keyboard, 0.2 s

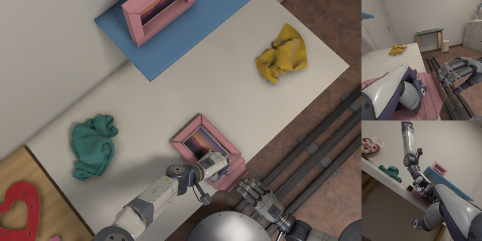R 213 1048 8, -61 58 55, -43 -82 39, 60, tips 15 9 125, 21 84 125, 4 84 125, -13 85 121, -28 87 109. L 159 1022 75, 50 85 -17, -63 22 -74, 0, tips 21 -44 80, 18 -43 123, 6 -44 74, -10 -40 66, -23 -39 60. Base. Camera 1816, 0 97 24, 100 0 0

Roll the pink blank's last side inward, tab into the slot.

R> a5 r4 w6 L> d1 index -1 -3 1
